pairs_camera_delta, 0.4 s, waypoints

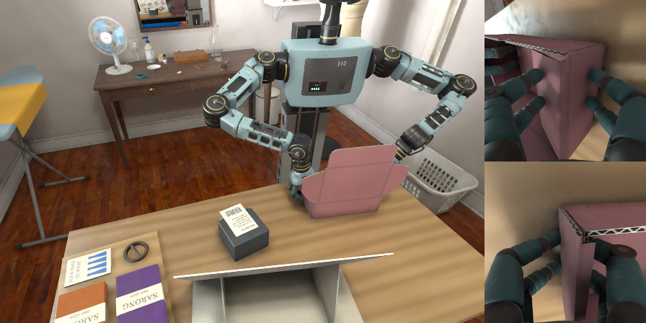R 225 125 1043, 18 78 60, 97 -22 0, 4, tips 19 -10 127, 19 10 128, -19 10 128, -19 -9 127. L 441 66 1041, -63 67 40, 77 45 46, 50, tips 18 34 131, 19 -32 130, -19 -33 130, -19 33 131. Base. Camera 1520, -2 -80 -60

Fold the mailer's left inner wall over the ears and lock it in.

R: position x=+1 y=+4 z=+3 rotation rx=+0.4 ry=+0.0 rz=-0.3 grip=-4 thumb thumb_x=+0 thumb_y=+10 thumb_z=-4 index index_x=+0 index_y=-21 index_z=-12 middle middle_x=+0 middle_y=-22 middle_z=-13 ring ring_x=+0 ring_y=+21 ring_z=-10 | L: position x=-5 y=+16 z=+9 rotation rx=+2.6 ry=+11.4 rz=-15.5 grip=-9 thumb thumb_x=+0 thumb_y=-4 thumb_z=-1 index index_x=+0 index_y=+5 index_z=-1 middle middle_x=+0 middle_y=+5 middle_z=+0 ring ring_x=+0 ring_y=-8 ring_z=-1 | base forward=+0 left=+0 turn_left=+0.0
